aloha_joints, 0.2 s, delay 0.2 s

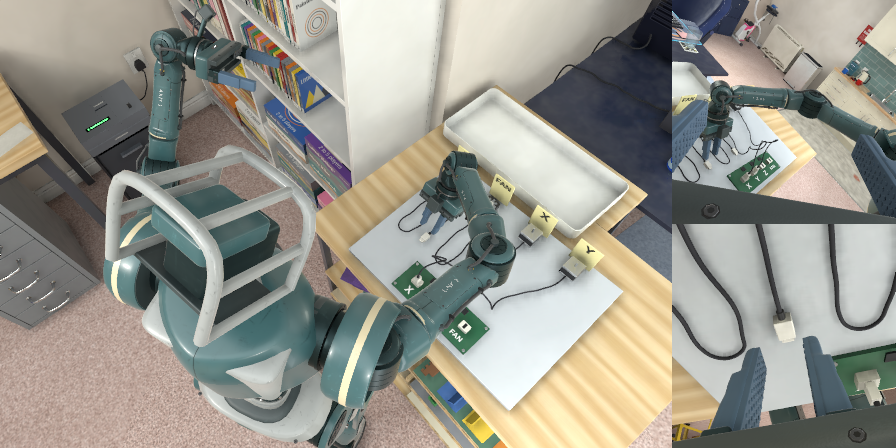R joints 74 28 -94 56 -77 87 52, 509 -199 71, -35 16 -92, -42 -91 0, 30. L joints 56 35 -4 94 -63 88 -11, 467 183 521, 8 -99 -12, -92 -12 37, 110. Torso joints 474. Base. Camera -134 -317 1236, 41 26 -87, 41 -91 -8
[0.981, 0.612, -0.072, 1.635, -1.096, 1.533, -0.183, 1.00, 1.300, 0.487, -1.638, 0.982, -1.351, 1.519, 0.899, 0.27, 0.474, 0.000, 0.000, 0.000]

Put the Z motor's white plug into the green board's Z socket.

[0.981, 0.612, -0.072, 1.634, -1.096, 1.533, -0.184, 1.00, 1.261, 0.460, -1.634, 0.912, -1.330, 1.523, 0.847, 0.27, 0.474, 0.000, 0.000, 0.000]
